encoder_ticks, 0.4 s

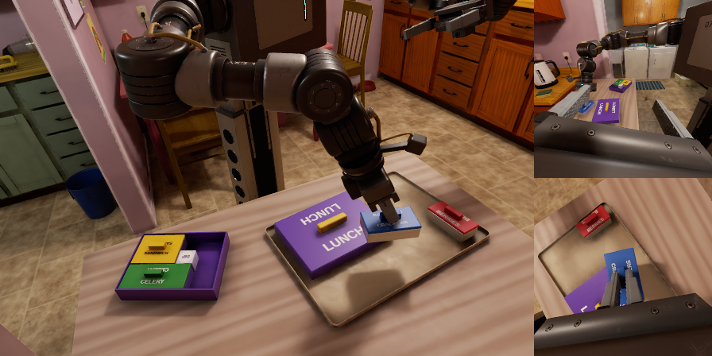R joints 87 43 -94 90 -59 -1 -94, 626 -255 127, 28 32 -90, 76 -65 1, 11. L joints 68 41 -57 99 -47 47 -135, 492 82 349, -29 -95 -12, -90 32 -29, 110. Torso joints 785. Camera 833 -685 562, -63 49 -60, 67 73 -12
3036,2537,978,3070,1381,2036,980,11,2824,2519,1404,3173,1514,2586,507,110,785

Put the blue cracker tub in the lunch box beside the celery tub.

3018,2649,1000,3229,1357,1911,1207,0,2824,2520,1404,3174,1514,2586,507,110,786
